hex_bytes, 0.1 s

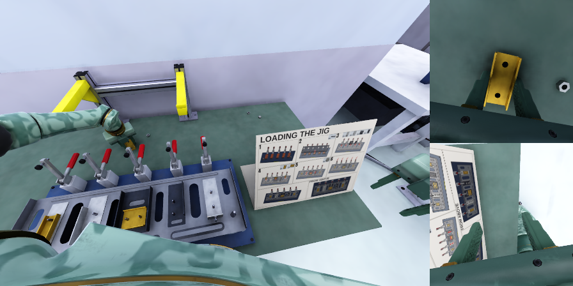R 454 376 115, 1 100 -1, 36 -1 -93, 62. L -431 571 440, -10 98 14, 80 0 60, 35. Base. Head 10 52. Camera 590, 0 79 62, 100 0 0

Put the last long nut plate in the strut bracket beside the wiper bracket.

8008008008008008007097F77F978D7F4808837FDB800800800800800
